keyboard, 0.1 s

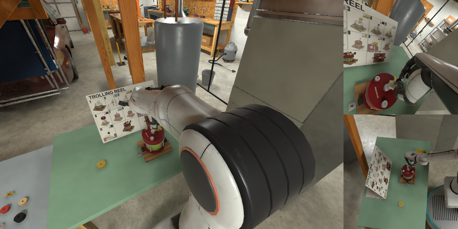R -69 539 580, 2 100 5, 34 -6 94, 1, tips 24 50 154, 26 81 157, 9 64 89, -14 60 80, -32 60 73. Base. Camera 722, 0 63 77, 100 0 0

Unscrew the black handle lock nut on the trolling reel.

> r3 e8 z4 thumb 0 -1 0 index 0 1 0
